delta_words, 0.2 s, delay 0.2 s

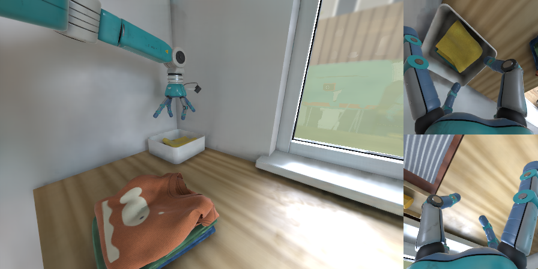R 376 148 -28, -1 100 0, -65 0 76, 52, tips 0 -33 123, 96 0 109, 0 33 123, -93 0 111. L -104 111 595, -1 100 0, 73 1 -69, 64, tips 0 39 123, 96 0 108, 0 -39 123, -96 0 108. Base. Head 38 18. Camera 295, 0 31 95, 100 0 0

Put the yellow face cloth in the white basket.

R right 0 open 14t500494500i500500501m500506500r497500498 L left 1 up 11 near 48 tipaway 0 open 11t500505500i500500501m500494500r500500500 B500500500
